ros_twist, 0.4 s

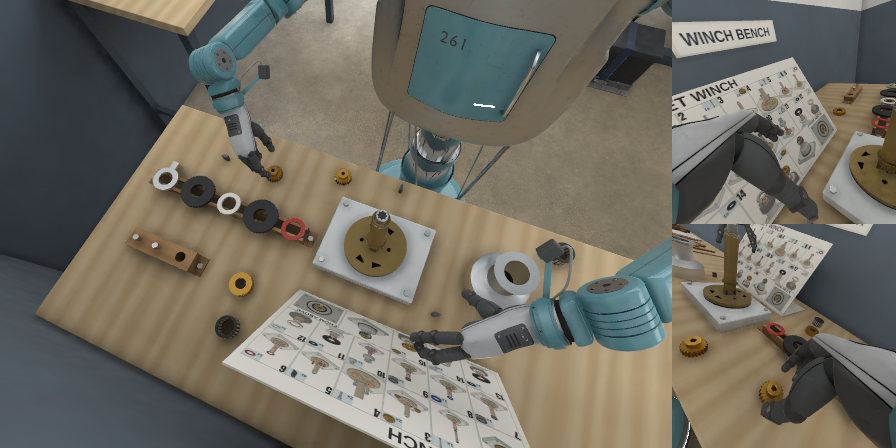R 329 -348 55, -12 32 -94, 94 34 0, 35, tips 15 12 124, 15 81 125, 6 43 74. L 533 99 156, -15 -48 -86, -87 48 -11, 96, tips 15 12 123, 21 -106 124, 4 -106 125. Base. Camera 643 -20 725, -32 -17 -93, -39 92 -4

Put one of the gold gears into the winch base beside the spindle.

right_twist: {linear: {x: 0.000, y: -0.001, z: -0.003}, angular: {x: 0.00, y: 0.00, z: 0.00}}
right_gripper: {position: 0.035}
right_thumb: {thumb_x: 0.000, thumb_y: 0.000, thumb_z: 0.000}
right_index: {index_x: 0.000, index_y: 0.000, index_z: 0.000}
right_middle: {middle_x: 0.000, middle_y: 0.000, middle_z: 0.000}
left_twist: {linear: {x: 0.000, y: 0.000, z: 0.000}, angular: {x: 0.00, y: 0.00, z: 0.00}}
left_gripper: {position: 0.096}
left_thumb: {thumb_x: 0.000, thumb_y: 0.000, thumb_z: 0.000}
left_index: {index_x: 0.000, index_y: 0.000, index_z: 0.000}
left_middle: {middle_x: 0.000, middle_y: 0.000, middle_z: 0.000}
cmd_vel: {linear: {x: 0.000, y: 0.000}, angular: {z: 0.000}}
